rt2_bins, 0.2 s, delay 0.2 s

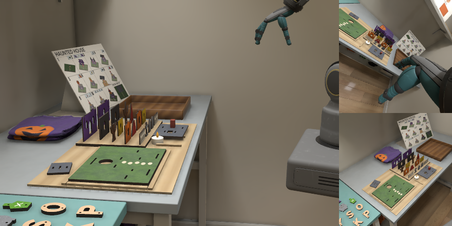R 308 -242 317, 0 0 -100, 100 0 0, 81, tips 13 -10 103, 18 89 104, 3 90 105. Base. Camera 18 1131 415, 42 -88 -23, -90 -43 -1

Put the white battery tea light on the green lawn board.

0 128 128 128 128 128 128 0 128 128 128 128 128 128 128 128 128 168 115 128
